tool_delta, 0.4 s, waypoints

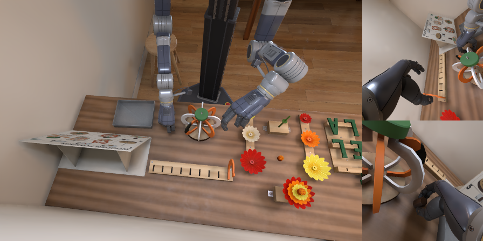R -81 882 397, 0 100 0, -1 0 -100, 22, tips 15 28 124, 24 66 125, 6 64 125, -10 43 56, -22 42 51. L 168 626 288, -9 95 -29, 91 20 37, 74, tips 15 -2 124, 24 -91 126, 6 -91 125, -10 -40 66, -21 -39 59. Base. Camera 908, -3 90 43, 100 4 0

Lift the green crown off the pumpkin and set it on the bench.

R499500457500500500519t500490500i500508500m500510500r500499504l501498505 L610461518483518484501t500500500i500500500m500500500r500500500l500500500 B500500500
